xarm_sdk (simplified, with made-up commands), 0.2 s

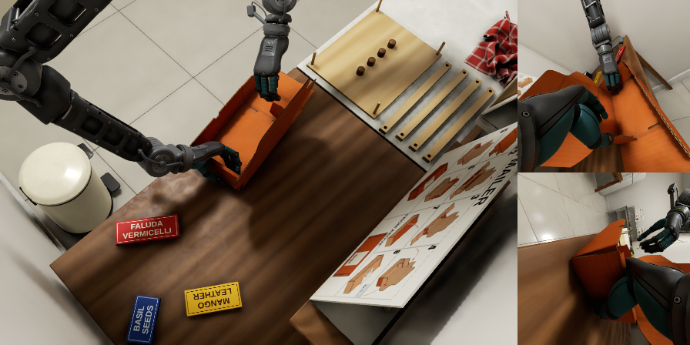R 141 -200 21, 56 31 -77, -44 90 4, 24, tips 15 28 125, 21 67 125, 4 67 126, -13 67 122. L 36 -1 118, 34 8 -94, -55 82 -13, 29, tips 15 -25 124, 21 -69 125, 4 -69 125, -13 -70 122. Base. Camera 580 -443 1079, -34 27 -90, 53 84 5
right.set_servo_cartesian([141.1, -199.8, 20.7, 176.8, 39.9, -156.1])
right.set_gripper_position(213)
right.move_thumb(15.0, 27.6, 124.7)
right.move_index(21.1, 66.5, 125.0)
right.move_middle(3.7, 66.7, 125.6)
right.move_ring(-12.8, 67.2, 122.1)
left.set_servo_cartesian([36.3, -1.2, 118.2, -172.1, 18.9, -143.5])
left.set_gripper_position(258)
left.move_thumb(15.2, -24.8, 124.3)
left.move_index(20.6, -68.8, 125.1)
left.move_middle(4.3, -69.0, 125.2)
left.move_ring(-12.7, -69.5, 121.8)
base.move(0.0, 0.0, 0.0)

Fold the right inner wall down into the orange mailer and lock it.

right.set_servo_cartesian([141.4, -199.8, 20.1, 176.7, 40.1, -156.0])
right.set_gripper_position(184)
right.move_thumb(15.9, 29.9, 124.0)
right.move_index(20.2, 64.5, 126.0)
right.move_middle(3.7, 66.5, 125.5)
right.move_ring(-12.8, 67.2, 122.0)
left.set_servo_cartesian([42.6, 2.8, 106.1, -173.1, 19.6, -147.9])
left.set_gripper_position(261)
left.move_thumb(15.0, -24.7, 124.4)
left.move_index(20.6, -69.0, 125.2)
left.move_middle(4.3, -69.2, 125.3)
left.move_ring(-12.8, -69.5, 121.8)
